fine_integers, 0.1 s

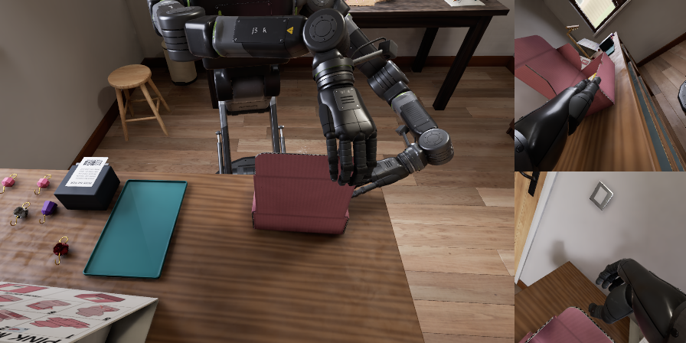R 650 148 1081, 26 2 -97, 96 7 26, 38, tips 15 21 124, 21 73 125, 4 73 125, -13 74 122, -28 76 109. L 490 274 798, 6 -36 -93, -8 93 -36, 30, tips 56 -104 75, 27 -143 97, 5 -155 101, -18 -146 97, -40 -123 85. Base. Camera 977 -29 1454, -67 3 -74, 9 100 -4
65043,14824,108080,20062,21622,2873,3777,1495,2056,12448,2123,7328,12541,401,7339,12539,-1285,7394,12193,-2789,7634,10918,48978,27389,79761,-1345,30404,-5648,3043,5558,-10369,7459,2683,-14332,9692,452,-15493,10053,-1777,-14566,9658,-3981,-12304,8520,0,0,0

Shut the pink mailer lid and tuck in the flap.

62758,15568,106614,20068,21634,2864,3790,1505,2032,12451,2121,7342,12543,397,7370,12572,-1287,7385,12194,-2782,7647,10919,48665,27566,78404,-1473,30851,-4901,2806,5561,-10431,7494,2671,-14038,9996,451,-15291,10154,-1656,-13055,11142,-3980,-12313,8509,-6,14,2
